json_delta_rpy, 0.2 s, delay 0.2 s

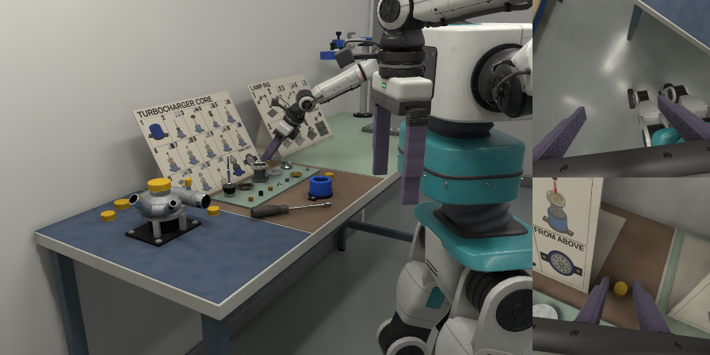R 403 -669 24, 52 -23 -82, -41 -91 0, 42. L 268 259 250, 0 0 -100, 0 -100 0, 128. Base. Camera 524 954 502, -7 -94 -32, -100 8 -3

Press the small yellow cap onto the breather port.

{"right": {"grip": 0.02}}
